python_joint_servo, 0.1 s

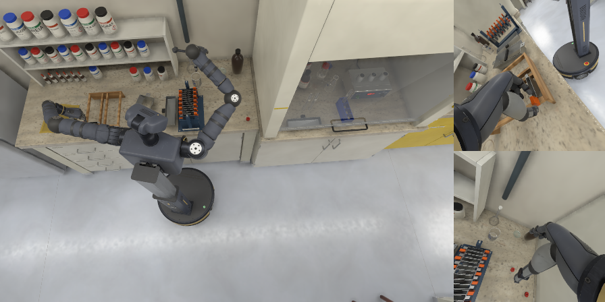R joints 106 28 -70 85 -109 98 -128, 599 -118 478, 0 0 -100, 100 0 0, 96, tips 15 -12 123, 21 106 124, 4 106 125, -13 107 122, -28 104 102. L joints 23 97 -66 54 153 -86 -134, 245 675 117, 0 0 -100, -25 97 0, 18, tips 15 -23 125, 16 -68 126, 7 -43 74, -10 -40 66, -21 -39 60. Torso joints 839. Base. Camera -382 -475 1690, 35 7 -93, 18 -98 -1
right.servo_j([1.858, 0.495, -1.213, 1.488, -1.902, 1.716, -2.230])
right.gripper.move(0.096)
right.move_thumb(0.015, -0.012, 0.123)
right.move_index(0.021, 0.106, 0.124)
right.move_middle(0.004, 0.106, 0.125)
right.move_ring(-0.013, 0.107, 0.122)
right.move_little(-0.028, 0.104, 0.102)
left.servo_j([0.402, 1.688, -1.152, 0.935, 2.669, -1.496, -2.343])
left.gripper.move(0.018)
left.move_thumb(0.015, -0.023, 0.125)
left.move_index(0.016, -0.068, 0.126)
left.move_middle(0.007, -0.043, 0.074)
left.move_ring(-0.010, -0.040, 0.066)
left.move_little(-0.021, -0.039, 0.060)
torso.move(0.839)
base.move(0.000, 0.000, 0.000)

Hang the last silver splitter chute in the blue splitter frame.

right.servo_j([1.857, 0.496, -1.213, 1.489, -1.902, 1.716, -2.230])
left.servo_j([0.396, 1.661, -1.166, 0.915, 2.677, -1.479, -2.358])
left.gripper.move(0.011)
left.move_thumb(0.015, -0.028, 0.125)
left.move_index(0.016, -0.063, 0.126)
